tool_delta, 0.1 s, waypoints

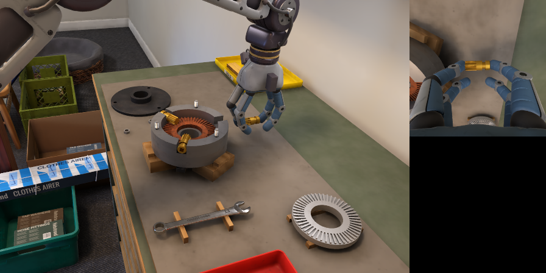R 128 417 678, -1 100 0, 94 1 35, 40, tips 19 -28 147, 18 28 147, -18 23 145, -18 -23 146. Base. Camera 483, 2 56 83, 100 -4 0

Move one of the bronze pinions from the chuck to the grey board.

R501503538500500500486t500505499i500494498m500500500r500500500 B500500500
